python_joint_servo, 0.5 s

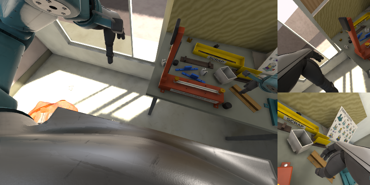R joints 68 72 -84 104 36 -67 91, 489 -461 882, 1 -1 -100, 73 -68 2, 38, tips 15 21 125, 24 73 126, 6 73 125. L joints 81 42 -53 142 63 -115 81, 387 158 1107, 0 0 -100, -100 0 0, 96, tips 15 12 123, 21 -106 124, 4 -106 125. Torso joints 326. Base. Camera 121 14 1360, 42 10 -90, 24 -97 0
right.servo_j([1.185, 1.259, -1.471, 1.810, 0.620, -1.173, 1.593])
right.gripper.move(0.038)
right.move_thumb(0.015, 0.021, 0.125)
right.move_index(0.024, 0.073, 0.126)
right.move_middle(0.006, 0.073, 0.125)
left.servo_j([1.411, 0.725, -0.930, 2.474, 1.095, -2.015, 1.420])
left.gripper.move(0.096)
left.move_thumb(0.015, 0.012, 0.123)
left.move_index(0.021, -0.106, 0.124)
left.move_middle(0.004, -0.106, 0.125)
torso.move(0.326)
base.move(0.000, 0.000, 0.000)

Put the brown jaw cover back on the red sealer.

right.servo_j([1.112, 1.239, -1.468, 1.548, 0.653, -0.984, 1.537])
right.move_thumb(0.015, 0.020, 0.125)
